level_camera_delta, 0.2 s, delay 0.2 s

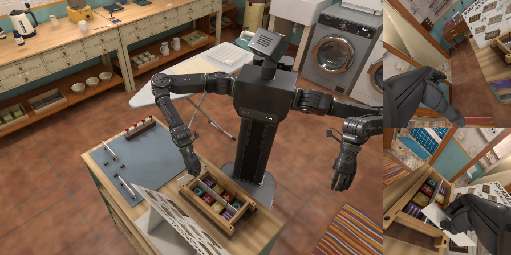R -5 966 702, -3 100 -3, 53 -1 -85, 0, tips 13 32 104, 20 45 105, 6 45 106, -9 36 48, -18 35 44. L 518 819 566, 0 100 0, 38 0 93, 81, tips 13 10 103, 18 -89 104, 3 -90 105, -11 -90 102, -24 -88 86. Base. Camera 1936, -1 70 72, 100 2 0

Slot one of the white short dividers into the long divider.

R571516484500475500499t500507498i499496499m500496498r500500500l500500500 L500500500 B500500500
